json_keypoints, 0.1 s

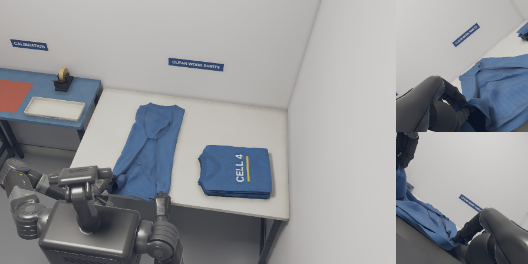R 404 -115 826, 78 15 -61, 61 11 79, 0, tips 13 41 123, 23 53 126, 4 56 128, -13 48 122, -28 49 109. L 426 112 875, 53 -10 -84, -83 16 -54, 0, tips 17 -46 121, 21 -59 126, 4 -53 124, -13 -50 122, -27 -52 109. Base. Camera -537 -375 2444, 65 6 -76, 14 -99 4
{"right": {"points": [310.9, -132.5, 899.8, 397.9, -116.1, 818.1, 410.0, -113.9, 833.9], "thumb": [13.0, 40.5, 123.3], "index": [22.6, 52.9, 126.4], "middle": [4.1, 56.5, 127.8], "ring": [-12.8, 47.5, 121.8], "little": [-28.0, 49.1, 109.4]}, "left": {"points": [362.9, 124.5, 976.3, 418.0, 114.1, 869.7, 434.5, 110.8, 880.5], "thumb": [17.1, -45.9, 121.4], "index": [21.2, -59.4, 126.2], "middle": [4.0, -52.8, 123.9], "ring": [-12.5, -50.4, 122.0], "little": [-27.1, -52.1, 109.5]}, "base": [0.0, 0.0, 0.000]}

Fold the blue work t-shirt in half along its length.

{"right": {"points": [311.1, -132.6, 899.6, 398.0, -116.1, 817.9, 410.1, -113.9, 833.6], "thumb": [18.4, 69.3, 109.3], "index": [19.3, 34.4, 117.5], "middle": [5.0, 41.6, 120.2], "ring": [-12.7, 47.9, 121.6]}, "left": {"points": [363.8, 120.2, 971.8, 414.8, 102.9, 864.1, 431.3, 97.4, 874.7], "thumb": [18.4, -66.2, 111.1], "index": [19.9, -40.1, 118.6], "middle": [4.0, -48.3, 121.1], "ring": [-12.5, -50.3, 122.0], "little": [-27.0, -52.0, 109.5]}, "base": [-0.2, 0.0, 0.000]}
